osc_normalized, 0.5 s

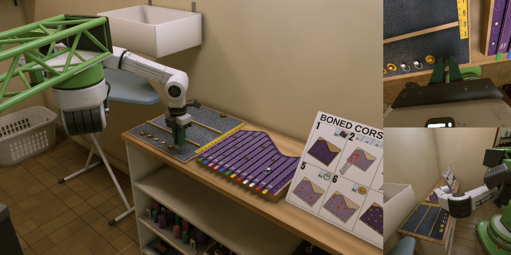R 689 -116 55, 0 0 -100, -39 -92 0, 15. Base. Camera -361 -617 752, 81 34 -48, 38 -93 -3

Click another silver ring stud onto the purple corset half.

[-0.101, -0.649, 0.110, 0.000, 0.001, -0.013, 1.00, 0.000, 0.000, 0.000]
